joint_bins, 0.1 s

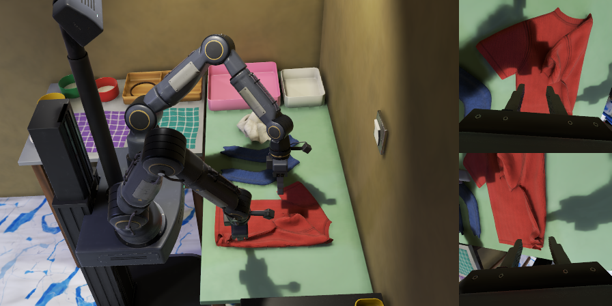R joints -1 26 -7 124 8 31 -12, 366 -155 122, 0 37 -93, 0 -93 -37, 50. L joints -6 52 13 90 -24 43 27, 506 28 103, 0 -24 -97, -8 -97 24, 41. Torso joints 536. Base. Camera 391 -1149 1368, -3 73 -68, 100 -2 -6

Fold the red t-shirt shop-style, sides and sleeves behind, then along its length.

146 136 139 133 137 118 111 115 128 135 127 125 130 121 131 95 128 128 128 128
